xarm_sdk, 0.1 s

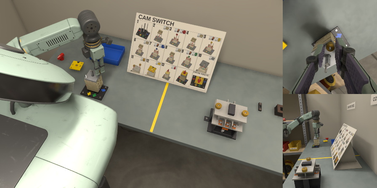R 584 91 135, 0 0 -100, -57 -82 0, 21. Base. Camera -18 -299 885, 57 17 -80, 32 -95 2
arm.set_servo_cartesian([583.6, 91.3, 134.9, -179.8, 0.1, -35.0])
arm.set_gripper_position(150)
base.move(0.0, 0.0, 0.0)

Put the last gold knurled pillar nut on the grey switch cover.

arm.set_servo_cartesian([590.7, 92.6, 176.9, -179.8, 0.1, -36.0])
arm.set_gripper_position(198)
